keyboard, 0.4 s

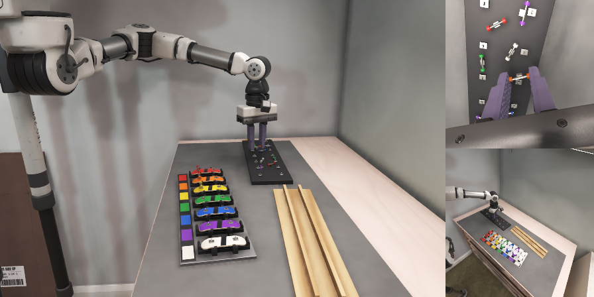R 96 304 950, 0 100 0, -92 0 -40, 24. Base. Camera 375, -1 31 95, 100 2 0

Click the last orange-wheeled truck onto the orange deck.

> a46 r12 s59 q28 x24
